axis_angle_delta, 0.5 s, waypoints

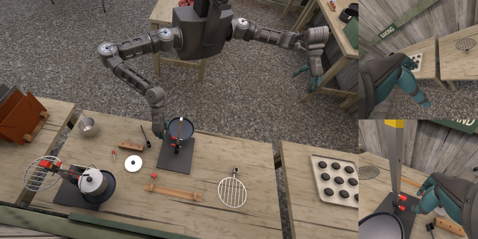R 529 -393 208, 15 27 -95, 87 -49 0, 19, tips 15 23 125, 15 71 126, 7 44 74, -10 40 66. L 556 324 418, 0 0 -100, -100 0 0, 96, tips 15 12 123, 21 -106 124, 4 -106 125, -13 -107 122. Base. Camera 954 -528 1063, -49 23 -84, 33 94 7

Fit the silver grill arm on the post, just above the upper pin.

right position: -0.3 -0.6 0.3; rotation: 0.14 0.07 -0.99 0.5; gripper: 1.9; thumb: 0.0 0.0 0.0; index: 0.0 0.0 0.0; middle: 0.0 0.0 0.0; ring: 0.0 0.0 0.0
left position: 0.0 0.0 0.0
base: 0.0 0.0 0.0
